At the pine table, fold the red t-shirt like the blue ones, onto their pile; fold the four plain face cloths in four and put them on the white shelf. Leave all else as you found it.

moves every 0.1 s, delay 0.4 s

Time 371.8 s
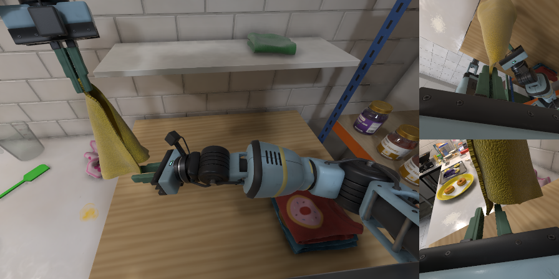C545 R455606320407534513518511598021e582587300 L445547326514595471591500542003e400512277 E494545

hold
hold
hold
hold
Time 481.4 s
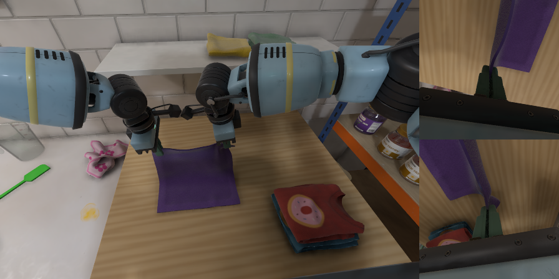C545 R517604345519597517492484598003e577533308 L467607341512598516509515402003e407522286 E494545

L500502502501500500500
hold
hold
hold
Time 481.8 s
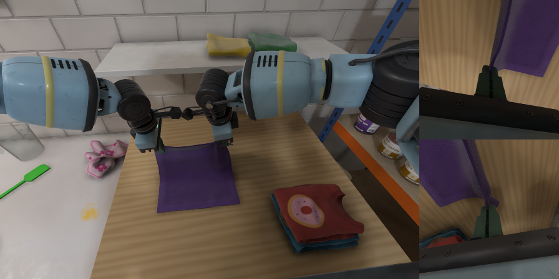C545 R516608351519596520492481598003e574536309 L466612347511597520508519402003e409526288 E494545

hold
hold
hold
hold
R501507499505500501500 L500506499504499500500e496503499
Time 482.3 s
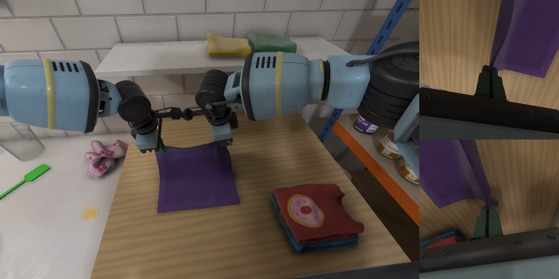C545 R516609351518596521491481598003e574536309 L466612347511597521508520402003e408527288 E494545

R501514498509499501500 L500513497508499501500e492509499
R501515495510499501500 L501514494510499501500e490510498
R501511492510499501500 L501511493510499500500e489510497
R502508487510499501500 L502508489509500500500e491506497
R503509482509500501500 L502509484508500501500
R503508479509500502500 L502506481508500501500
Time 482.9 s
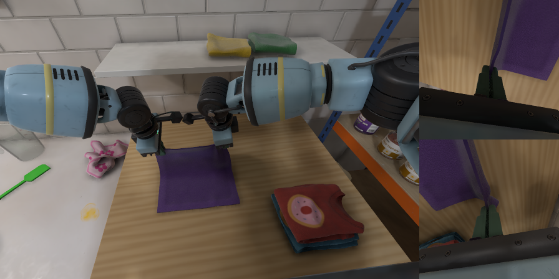C545 R516611351518595527491474596003e575537309 L466615346510596526509525404003e407529288 E494545

R503507478509499501500 L503505479509500501500
R503510477508500501500e500501500 L503509478508500501500
R503512477507501501500 L502511479507500501500
R503514478506501500500 L502512480506500500500
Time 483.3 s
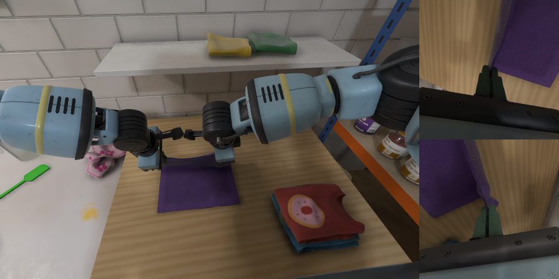C545 R517616345516590540490461591003e578537309 L467619341509592539509538408003e403532287 E494545

R502516479505500500500 L503514480506500500500e499514502
R502516481504500500500 L502514482506500501500e502514503
R502516482504500501500 L502514483505500501500
R502516484 L502515484e498522501
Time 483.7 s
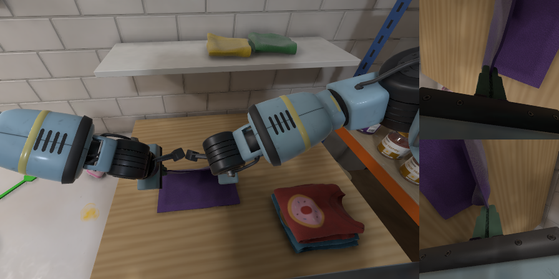C545 R518620336514585551491449586003e579538309 L468622333508587550509549413003e401534286 E494545

R502517486501499501500 L502514485502499501500e497526500
R501516488 L501513487e500522500
R501516489501499500500 L502513488501499501500e503516502
R502516491501499500500 L501513489501499501500
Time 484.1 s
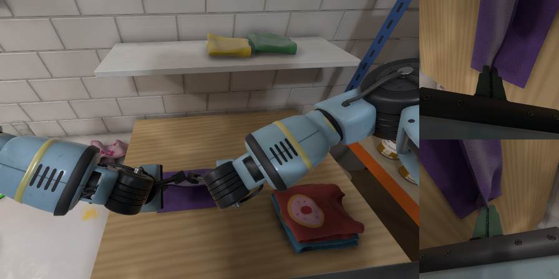C545 R519627327514581557492444582003e577543310 L469629325507582557509556418003e401541287 E494545

R502515492501499501500 L501511491501499501500
R501508496 L501506495
hold
R500500500 L500501499
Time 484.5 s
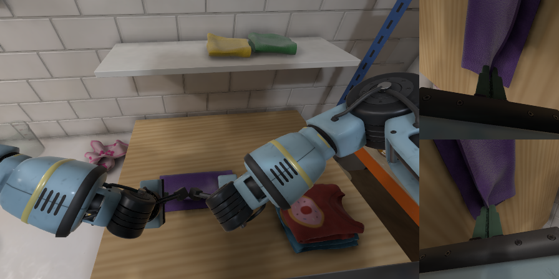C545 R520634321513581558491443581003e575549310 L469635319505581558509557419003e401550287 E494545

hold
hold
hold
R500499502500500500510 L500499501500500500510
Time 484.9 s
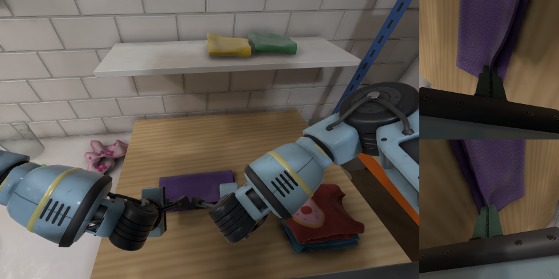C545 R520638319511580559491442581003e575552310 L470637316504581559509558419003e402553288 E494545

R500498503500500500513 L500498503500500500513
R500498503 L499498504
R499498503500500500507 L499498503500500500506
R499498503 L499498503
R500498502 L500498502
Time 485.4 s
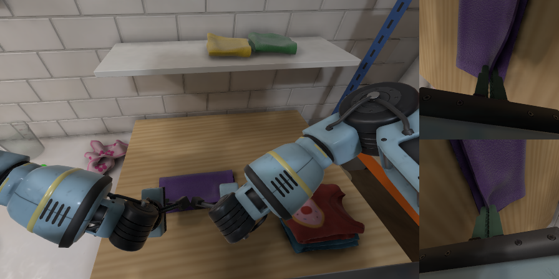C545 R520638319511580559491442581010e575552310 L470637316504581559509558419012e402553288 E494545

R501496495 L501497496
R501495488 L502495488
R502495484 L502495484
R502494484e497496500 L501494484499499500503
